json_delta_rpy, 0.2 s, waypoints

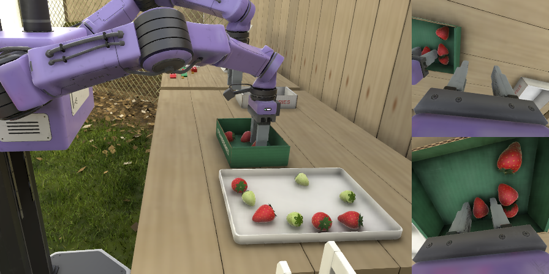R 598 -78 21, 0 -1 -100, -1 100 -1, 41. L 562 99 142, 0 0 -100, 0 100 0, 50. Camera 340 -865 364, 13 92 -38, 99 -13 3

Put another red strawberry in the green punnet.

{"right": {"position": {"x": -3.9, "y": -18.0, "z": 52.8}, "grip": 0.49}, "left": {"position": {"x": -0.1, "y": 0.0, "z": 0.0}}}
